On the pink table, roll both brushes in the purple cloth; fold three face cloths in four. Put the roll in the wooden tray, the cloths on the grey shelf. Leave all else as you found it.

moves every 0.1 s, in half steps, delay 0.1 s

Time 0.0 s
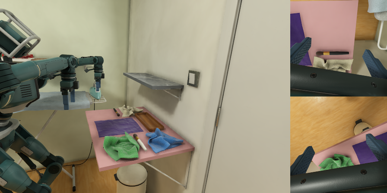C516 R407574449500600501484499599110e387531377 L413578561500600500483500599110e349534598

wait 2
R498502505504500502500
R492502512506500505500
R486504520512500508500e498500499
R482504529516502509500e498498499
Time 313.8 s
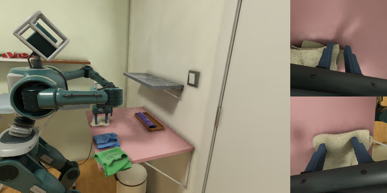C516 R432622506494598516408501460054e466555429 L439621535501600501600499498027e385548584

R500504500505500504500 L505502494499532502500
R500504500505498504500 L505504494499532502500
R500504500505498502500 L505504494499530502500
R500504500505500502500 L504504495500526500500
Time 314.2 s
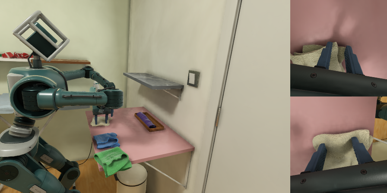C516 R432622506491598519408500460054e466556427 L440621534501600500597500477027e386549583

L503502497500518500503
R500504500502500501500 L501502498500510500500
hold
hold
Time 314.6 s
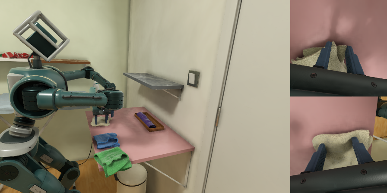C516 R432622506490597522408500460054e466557425 L441621533500600500593500463030e387550583

hold
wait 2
L502500501500506500500
L502500501500512500500
L502502501500520500500
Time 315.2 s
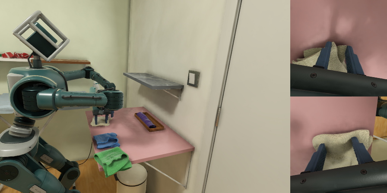C516 R432622506490597522408500460054e466557425 L441621533500600500591500459030e387550583

L502504501500526500500
L501504503500530500500e500496500
L501506503500528500500
L502508501500520500500
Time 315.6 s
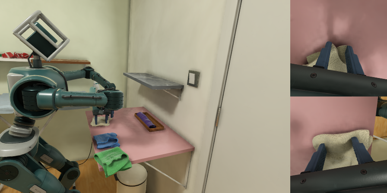C516 R432622506490597522408500460054e466556425 L441622533500600500581500441030e387550583

L500510500500512500500
L500510500500506500500
L500514500
L500514500
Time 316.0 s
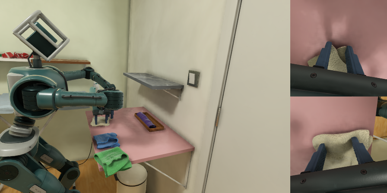C516 R432622506490597522408500460054e466557425 L441625533500600500577500437030e388551582

L500510500
hold
hold
hold
L501504503500510500500
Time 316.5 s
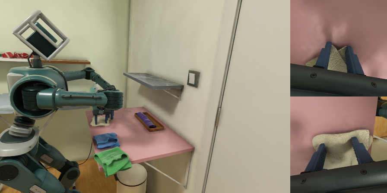C516 R432622506490597522408500460054e466557425 L441625533500600500577500437030e388552582

L504504502500520500497
L504502502502524501500
L504502502502524501497
L505502504500524500490
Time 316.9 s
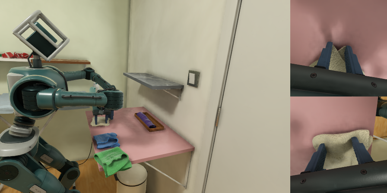C516 R432622506490597522408500460054e466557425 L442625533500600500566500425025e389552582

L505504504500524500500
L505504502500526500509
L504502500500528500508
L504502502500530500500
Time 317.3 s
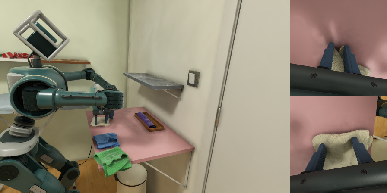C516 R432622506491597522408500460054e466557425 L443626534500600500551500414025e389552582

L505502502500530500497e503496497
L505502502500528500500
L504502502500526500500
L502502501500516500500
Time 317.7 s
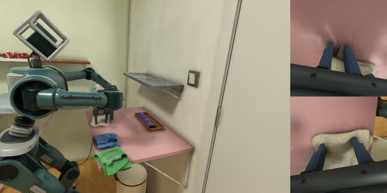C516 R432622506490597522408500460054e466557425 L444626534500600500531500405023e389552582

L502502501
hold
hold
R500492500500500500495 L500494500500500500497
R500480500500500500490 L500486500
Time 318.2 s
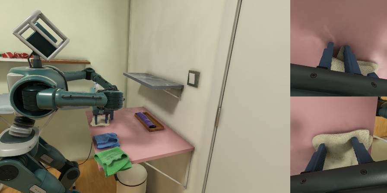C516 R432622506490597522408500460054e466556425 L444626534500600500529500404022e389552582

R502472501500504500490 L500480500500500500492
R501470503500510500490 L500480500499500502490
R498476504500522500500e498474504 L497486501500498504500
R494484504501530498496e497478512 L496492500499496506500e504492495
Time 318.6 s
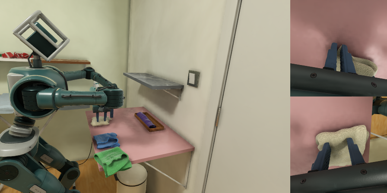C516 R432617506492597523406500465034e466552426 L444622534499600499529500404009e389551582

R490488507499534497500 L496496500497496507500
R488490512501536498496 L495496502497496507500
R484494515501536498500 L492498503497496507500
R482494516501536498496 L490498502498496505503
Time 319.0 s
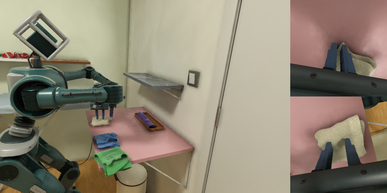C516 R430614507498597524401502487026e466550428 L443621534494600498532500405009e389550581

R482494516501536498500 L490498502498498505503
R481494518500534500496 L491498500497498507488
R483496519500534500500 L491498500497496507500
R484498521501536498496e486490540 L490500502497496507500
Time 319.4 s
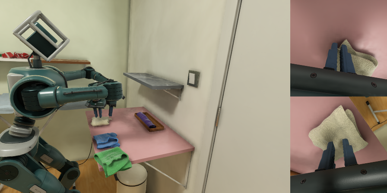C516 R426613512507597523401503517018e463549438 L441620534489599495534499406000e389550582

R486498520501536498500e485490539 L492500503499496508500
R488500521501536498497e482490540 L493500501499496508500
R493502521501534498500e484498535 L492502499497498507500
R494502524503534497500e486500531 L494500499497498507500
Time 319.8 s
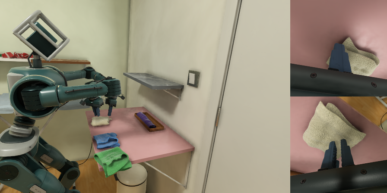C516 R423613516514597521410504543011e459547446 L439620535483598493537500407000e389551582

R494504524506534496500 L493500501496498509500
R495506526506536496497 L494500499496500509500
R497510527505536498500 L494502499497500507500
R497512527505534498500 L494502499499498508500
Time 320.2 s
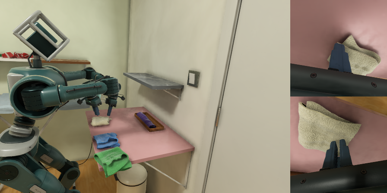C516 R422614522522596520424504565006e456548454 L437620535477597490538499407000e389552581

R498514530506534496500 L494502499498498510500
R498514530506534496494 L494502499496498509500
R499516532505534498500 L494504499497498507500
R499516530505534498500e474508534 L494504499497498507500
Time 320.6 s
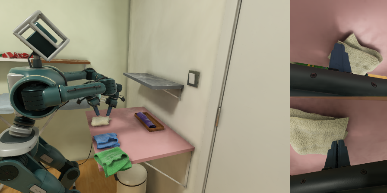C516 R421617528529594517444502583000e450551462 L436621535471595487539500408000e390553581

R501514527505528498500 L494502499497500507500
R500510520505518498500 L496502500498500505500
R500506509503510499500
L501500498
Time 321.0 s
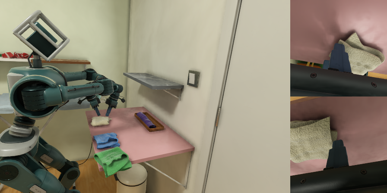C516 R421620533533593514460500592000e447552466 L435621535467593485540500408000e391554581

R500500500
hold
hold
R500504500 L500504500
R501510498 L497508501
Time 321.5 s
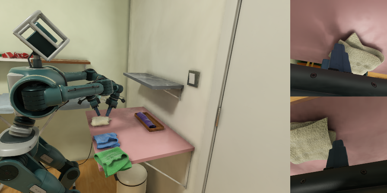C516 R421620533533593514460500592000e447552466 L435621534467593485540500408000e391554580

R499514497 L497512501
R499516497 L497512501
R499514497 L497512501
R499512497 L497510501
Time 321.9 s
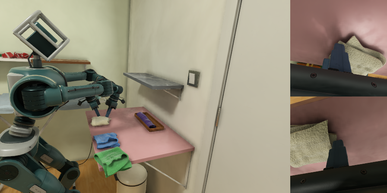C516 R421623533533593514460500592000e447554466 L435624534467593485540500408000e391555581

R500510500 L500508500
R500510500 L500506500
L500506500
R500504500
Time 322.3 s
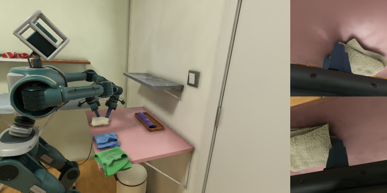C516 R421625532533593514460500592000e447555466 L434625534467593485540500408000e391556581

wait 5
R500506500
L499506502
R500506500
hold
hold
R498506499
R495506498
R490506498
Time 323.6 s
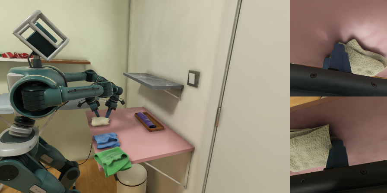C516 R421625532533593515460500592000e447555466 L434625534467593485540499408000e391556581

R486506496
R486506496
R487506494
R485506493
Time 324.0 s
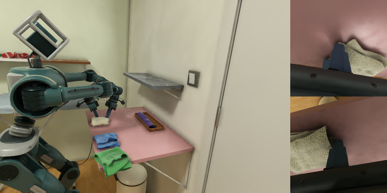C516 R419625532534593515460500592000e446555467 L434625534467593485540499408000e391556581

R485506495
R485506495
R483506494
R485506495
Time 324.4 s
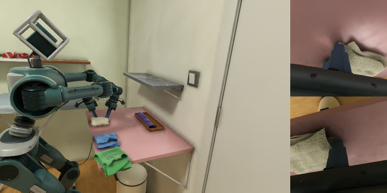C516 R416625531534593515461500592000e445555468 L434625535467593485540500408000e391556581

R488506497
hold
hold
hold
R494486499 L502486501
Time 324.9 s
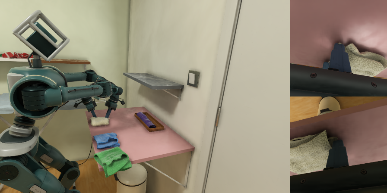C516 R416625530534593515461500592000e445555468 L434625535467593485540500408000e391556581

R493464497499498502500e501476498 L504470502503498499510
R497450497497492501500e506466492 L507456503503492497506e497472501
R501450492495484502500 L509454504506486496508e495468502
R512458479494476504500 L510460507509480495500
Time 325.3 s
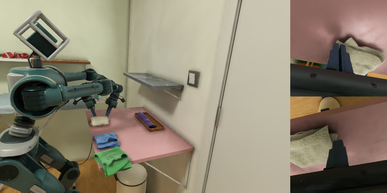C516 R415617530532594515456501590000e446550466 L435618535469594486543501410002e390551581

R521466463492468503500 L512468512510474492506
R528474447490466502500 L511476514511470490500
R532476438490466502500 L511478514510470492504
R538482430492466503500 L511482514512472492500
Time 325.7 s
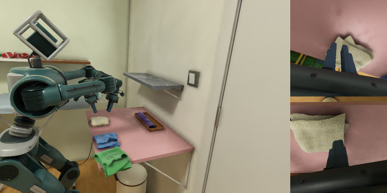C516 R419610521527595516437505577000e455546454 L438612538477597488560504420015e387547583

R543486425492464503500 L511484514512472492504
R541490424490466502500 L508486512512470492500e490478502
R539492428490466502500 L507486510513470491506
R538494431490468502500 L505488504510470487500
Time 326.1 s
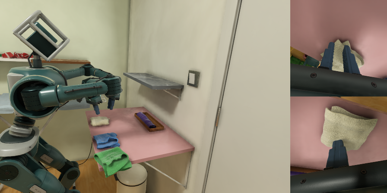C516 R428607505521596516419508558000e464544434 L440608540485599493577507436024e385543583

R538498431488468501500e515490419 L504488500507468485506
R537500433488470501500 L505488498505470485500
R539498432488470503500 L505488498505470485506
R540498430488470503500 L507488499506468483500
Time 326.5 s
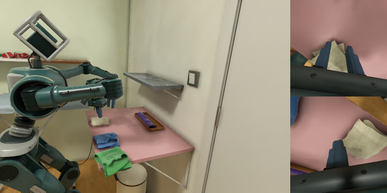C516 R436606490516598514407510536000e466544416 L441606540497600496590501456036e381541585

R542500431488470503500 L508490497506468483506
R540500430488470501500 L506492496507468485500e493484501
R539500432490470502500 L506492496507470485505e494480499
R539500434488470503500 L505492498506470483500
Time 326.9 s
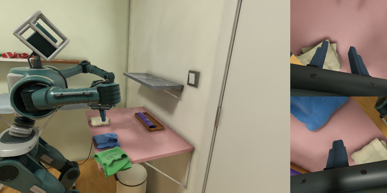C516 R445606475511599509401510514000e465545398 L442603540510599502597491478048e379538585

R539500438488470503500 L505496498506468483507
R536502444490470502500 L506498496504468482500
R534506445494470504500 L503500493500472480506
R533514442495470506500 L500504491499472478500
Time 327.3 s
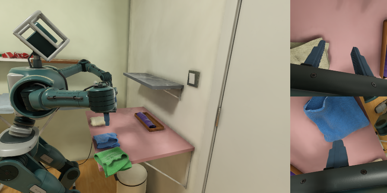C516 R453606462507600503401507491000e461547384 L444603539522597509597478500060e378537586

R532518444495470506500 L500506491500472476506
R529522454496470505500 L498506490500472476500
R526524461496472505500 L497504492499474478504
R520524476496478505500e492506483 L498504495499480482500
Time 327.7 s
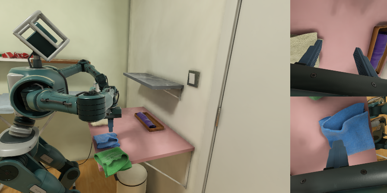C516 R460610451502600501405502468000e456551374 L443604537537592515590461520071e377537586

R514522489497486503500e499502497 L500504496499484487500
R512522497e502506501 L499502497500490489500
R512524499500498500500e502508505 L499502497501496494504
R511524500 L499502497500498496500
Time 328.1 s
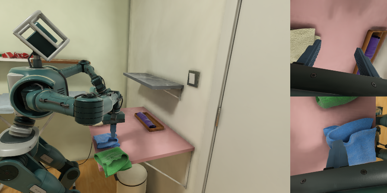C516 R463615448500600500408500460000e456552374 L443604536544588519583452529075e378538586

R510522502 L499502497501498494500e501496498
R508524501 L501500498501496494500
R508524501 L501502498502496495500
R506522501 L500502500502498496500
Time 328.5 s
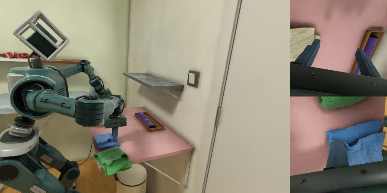C516 R465620449500600500408500460000e457553375 L443604536547586520580449530076e379538586

R505516502 L500500500501500498503
L500500500
hold
hold
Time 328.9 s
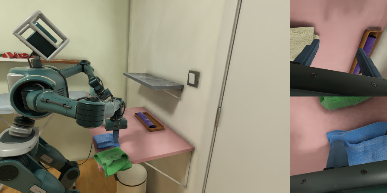C516 R466622449500600500408500460000e457554376 L443605536548585521579447530079e379538586

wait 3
R501488498500500500510
R502470501501500498521
R503458503502500495500
R505454509505500489524
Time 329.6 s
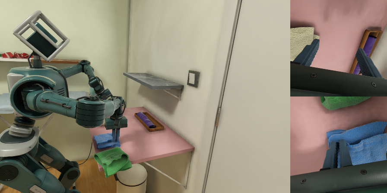C516 R466618449501600500408501460015e457552375 L443605536548585521579447530079e379538586

R505460524508500482500
R506466540511500476520
R507472552512500474500
R509476559512500474518
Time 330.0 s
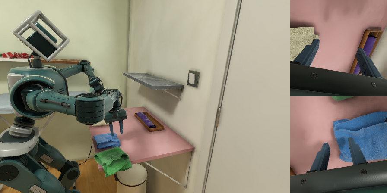C516 R467610455515599507410517460048e458550377 L443605536548585521579447530079e379538586

R507480558512500474500e518484543
R507484553512500474515
R506486549512500473500
R504488546512500473507
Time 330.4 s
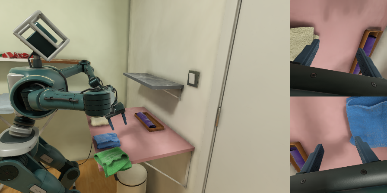C516 R469606467534593515415537463073e462547386 L443605536548585521579447530079e379538586

R501490536511500476500
R500494524507500484500
R501498513504500491500
R500500504
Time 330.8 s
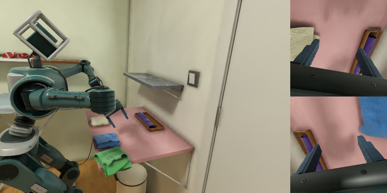C516 R469604474548585521422552466077e463548391 L443605536548585521579447530079e379538586

hold
hold
R500500500 B496499500
B485495500
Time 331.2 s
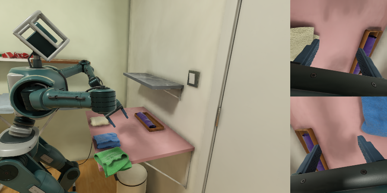C516 R469604474548585521422553466077e463548391 L443605535548585521579447530079e378538585

B470489500
B457484500
B451482500
B450482500
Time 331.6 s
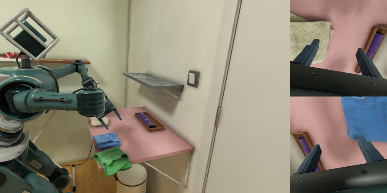C516 R456604462548585521422553466077e450548379 L430605523548585521579447530079e366538573

B457484500
B468488500
B484494500
hold
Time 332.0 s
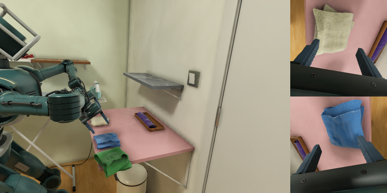C516 R445604451549585521422553467077e439548368 L418604512548585522579447530079e355538562

hold
hold
hold
hold
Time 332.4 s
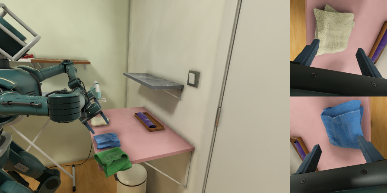C516 R445604452548585521422553466077e440548369 L419605513548585521579447530079e355538563

hold
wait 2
R500502500e502496501 L500502500e503496499
Re502494501 Le504494500
Re501492503 Le506492501
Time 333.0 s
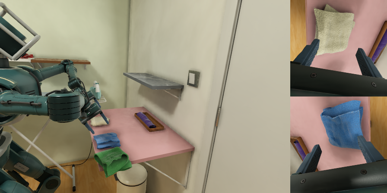C516 R445604452548585521422553466077e440547369 L419605513548585521579447530079e355537563

Re501488503 Le506490501
Re503486503 Le507486499
Re503486503 Le509486500
Re503484503 Le509484500
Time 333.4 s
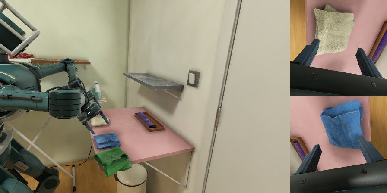C516 R446604452549585521422553466077e440544369 L419605513548585521579447530079e357534563

R498502499e502482505 Le510484498
Re502482505 Le510484498
Re502482505 Le510484498
Re502482505 Le510484498
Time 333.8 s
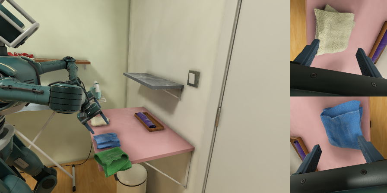C516 R445604452549585521422553466077e441540370 L419605513548585521579447530079e359531562

Re500482504 Le510484498
Re500480504 Le511482496
Re499480506 Le511482496
Re499480506 Le509482495
